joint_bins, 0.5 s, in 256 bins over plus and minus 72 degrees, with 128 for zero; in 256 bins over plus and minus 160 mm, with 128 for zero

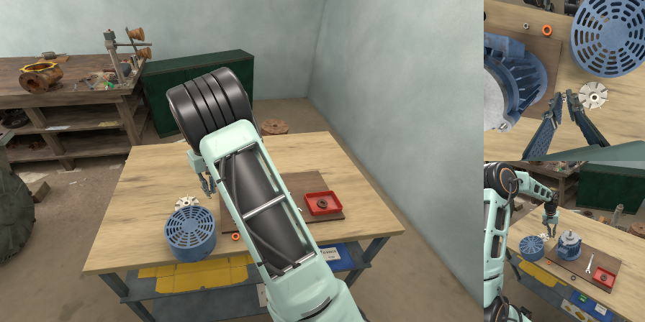R joints -31 46 -19 85 16 53 -20, 570 180 100, 0 -1 -100, -45 89 -1, 12. Torso joints 384. Base. Head -7 40. Camera 4 125 710, 76 -9 -65, -11 -99 0

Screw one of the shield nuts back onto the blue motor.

143 104 140 138 112 139 51 0 128 128 128 128 128 128
